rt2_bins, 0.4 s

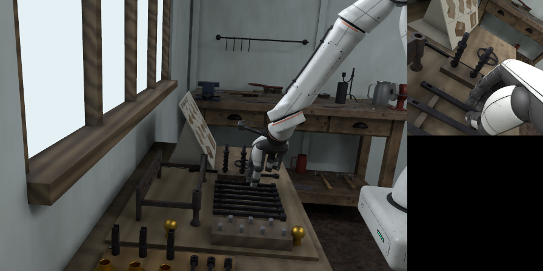R 476 -237 38, 14 2 -99, 10 -99 0, 5, tips 21 54 176, 33 80 178, 9 79 178, -14 57 86, -30 57 77. Base. Camera 476 891 481, 15 -96 -26, -98 -16 5

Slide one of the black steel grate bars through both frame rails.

0 127 136 156 128 128 128 255 128 128 128 128 128 128 128 128 128 127 128 125 128 129 126 128 128 128
